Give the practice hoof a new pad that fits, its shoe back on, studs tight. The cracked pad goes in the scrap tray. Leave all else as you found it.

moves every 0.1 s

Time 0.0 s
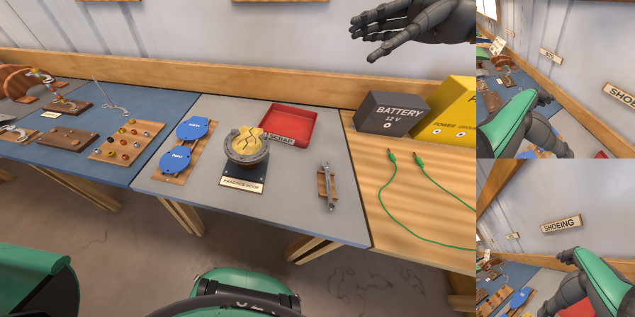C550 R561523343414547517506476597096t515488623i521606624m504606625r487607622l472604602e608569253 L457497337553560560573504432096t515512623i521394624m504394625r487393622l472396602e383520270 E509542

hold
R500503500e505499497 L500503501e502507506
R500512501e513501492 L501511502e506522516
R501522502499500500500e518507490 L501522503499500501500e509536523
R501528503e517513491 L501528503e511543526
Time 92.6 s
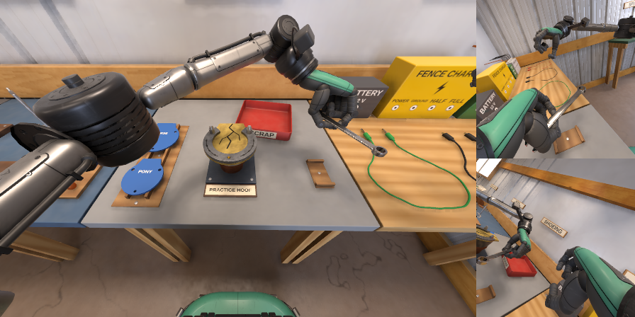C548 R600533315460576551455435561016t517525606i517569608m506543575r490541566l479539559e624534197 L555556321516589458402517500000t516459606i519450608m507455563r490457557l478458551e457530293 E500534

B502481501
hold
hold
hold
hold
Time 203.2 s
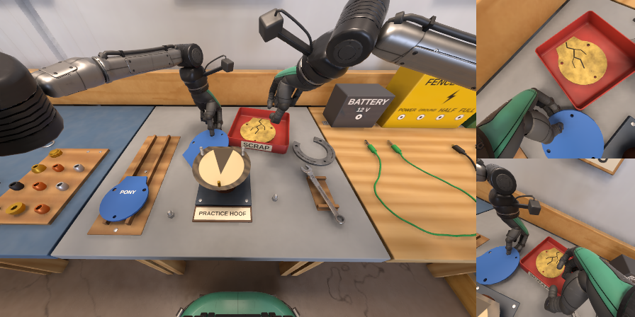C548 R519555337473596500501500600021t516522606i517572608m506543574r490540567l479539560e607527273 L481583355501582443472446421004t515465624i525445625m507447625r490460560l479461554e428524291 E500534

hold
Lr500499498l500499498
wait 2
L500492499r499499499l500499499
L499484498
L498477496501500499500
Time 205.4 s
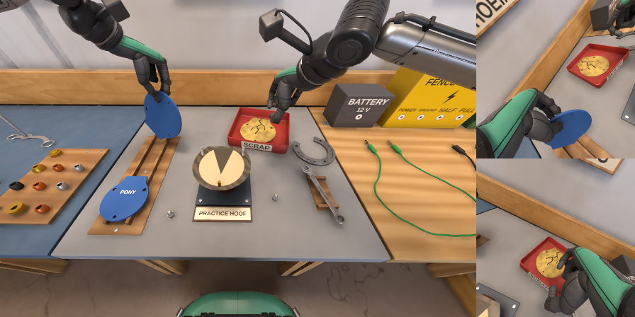C548 R519555337473596500501500600021t516522606i517572608m506543574r490540567l479539560e607527273 L448549350500600494452495413000t515464624i524449624m505449625r490457556l478458550e388514263 E500534

L477497498507503500500
hold
hold
hold
Lm500509495
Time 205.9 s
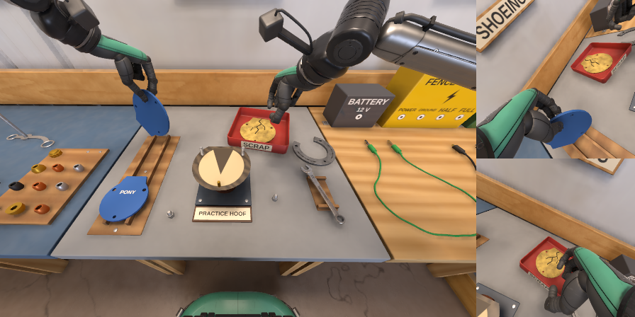C548 R519555337473596500501500600021t516522606i517572608m506543574r490540567l479539560e607527273 L442548349500600500449500414000t515464624i524449624m506450624r490457556l478458550e384517258 E500534

hold
hold
L500499500e499510503
Re499502501 Le499518505
Le500522507
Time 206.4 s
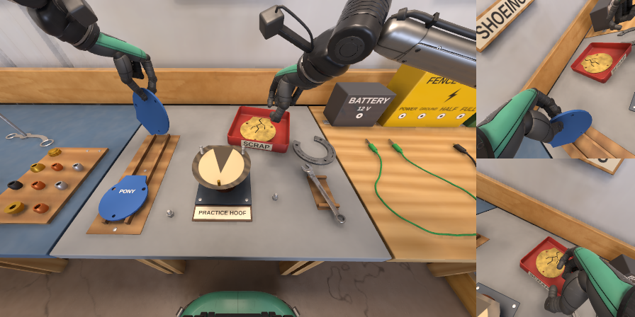C548 R519555337473596500501500600021t516522606i517572608m506543574r490540567l479539560e607527273 L442548349500600500449500414000t515464624i524449624m508449624r490457556l478458550e384520259 E500534

Re500496499 L499498500e500519505
Le501521506
Le502520506
L500500499500500501500i497509496m497508496e504520508
L500499500e505521508
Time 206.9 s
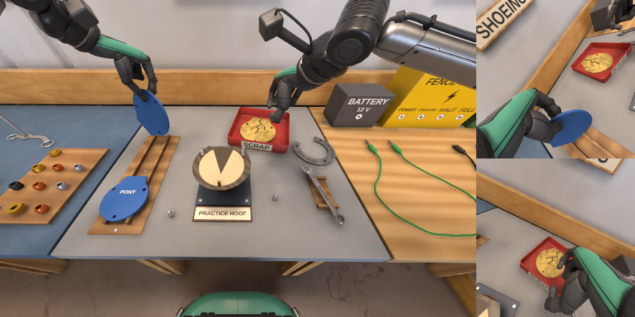C548 R519555337473596500501500600021t516522606i517572608m506543574r490540567l479539560e607527273 L442548349500600500449500414000t515464624i524449624m507449624r490457556l478458550e385531263 E500534

R500499500 Le506521508
Le507522508
Le509523509
Le511524510
Le513525510
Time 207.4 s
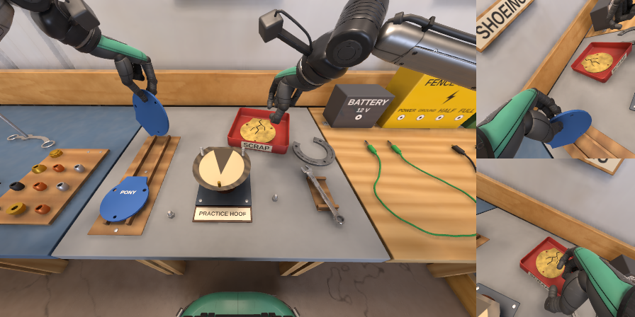C548 R519555337473596500501500600021t516522606i517572608m506543574r490540567l479539560e607527273 L442549350501600500449501414000t515463624i524449624m505449624r490457556l478458550e389542267 E500534

L500499500e515525511
L500499500501500501500e516525510
L498500496504501499500e506521500
L496499493508503496500e494517487
L494500489511504493500e487519477
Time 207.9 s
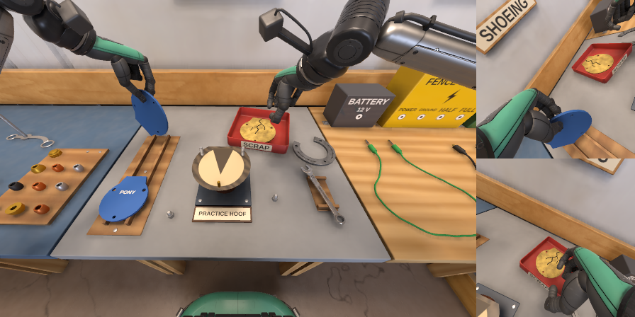C548 R519555337473596500501500600021t516522606i517572608m506543574r490540567l479539560e607527273 L441548349502600504449504414000t515463624i524449624m505449624r490457556l478458550e393554268 E500534

L493500487513505491500e484521470
L493501487515506490500
L493501487515506490500t502473487m501509495
L494502487515505490500
L494503487514505490500
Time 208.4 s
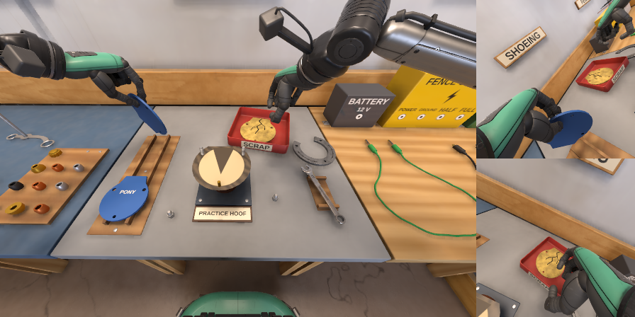C548 R519555337473596500501500600021t516522606i517572608m506543574r490540567l479539560e607527273 L438549344520594527445534424000t515463624i524449624m506449624r490457556l478458550e385563250 E500534

L495505488514505489500m498509496
L495507489514504488500
L495509489514503488500
L494510489514503489500t503474488m499511494
L494510489514504489500
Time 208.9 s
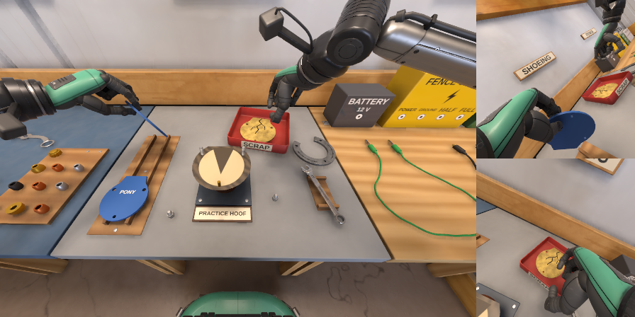C548 R519555337473596500501500600021t516522606i517572608m506543574r490540567l479539560e607527273 L435552338542576550451565442000t514463623i524448624m506447625r490457556l478458550e389579234 E500534

L494509490513504488500
L495508491512503489500
L496507492510502492500
L498504495506501495500
hold
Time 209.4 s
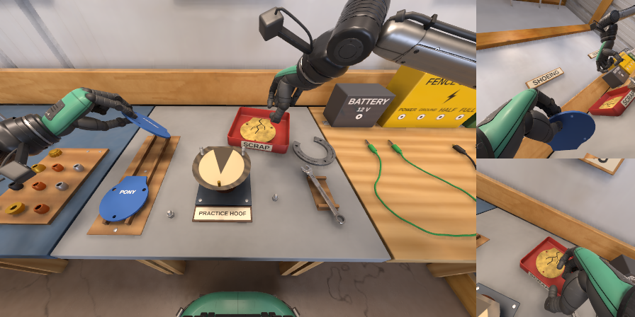C548 R519555337473596500501500600021t516522606i517572608m506543574r490540567l479539560e607527273 L433555334555557561461582458000t514463623i524448624m506448625r490457556l478458550e402593227 E500534

L500500500
hold
hold
hold
Le493494496
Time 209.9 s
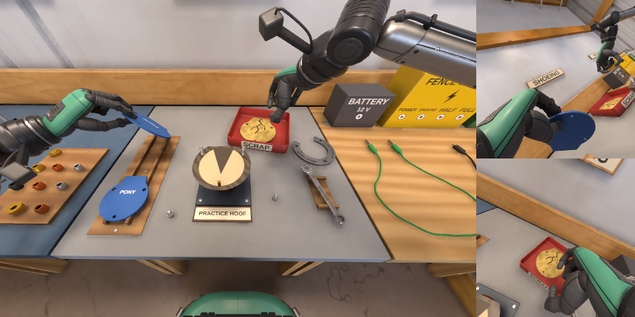C548 R519555337473596500501500600021t516522606i517572608m506543574r490540567l479539560e607527273 L433555334555557561462582458000t514463623i524448624m506448625r490457556l478458550e402593227 E500534

L501499500e480484489
L501499500500501500500e470475485
L501500499e468471485
Le471470486
L501500500e474469488
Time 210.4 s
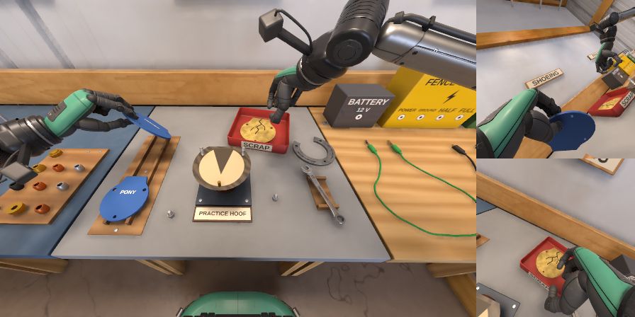C548 R519555337473596500501500600021t516522606i517572608m506543574r490540567l479539560e607527273 L433556334555557560461582458000t514463623i524448624m506448625r490457556l478458550e389581221 E500534

L501499500e477469491
Le480470493
Le487479495
hold
hold
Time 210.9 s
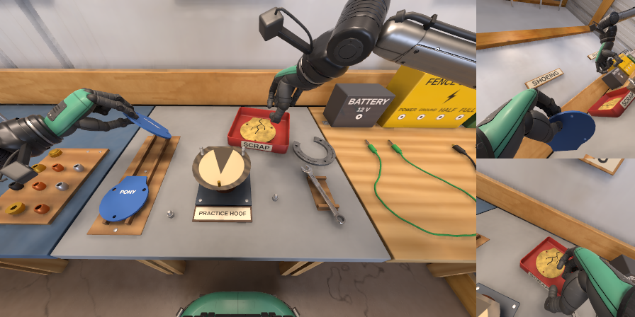C548 R519555337473596500501500600021t516522606i517572608m506543574r490540567l479539560e607527273 L433555334555557561461582458000t514463623i524448624m506448625r490457556l478458550e381569217 E500534

hold
L500505499
L500511499
L499514499t504474488i496511496m499512494
L498513498
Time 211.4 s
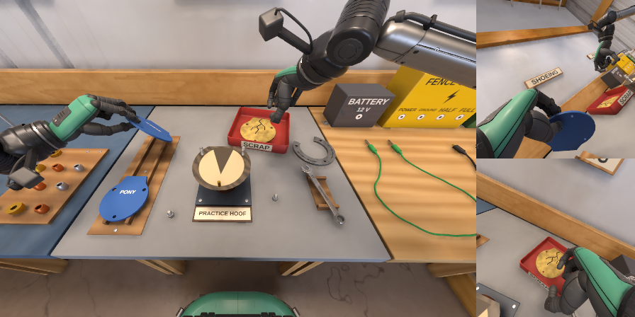C548 R519555337473596500501500600021t516522606i517572608m506543574r490540567l479539560e607527273 L433559334555557561461582458000t514462623i524448625m505448625r490457556l478458550e382572217 E500534

L495513495e504505492
L493513491499500501500e503503489
L490515489497500502500
L490518488496500503500
L490520489496500504500
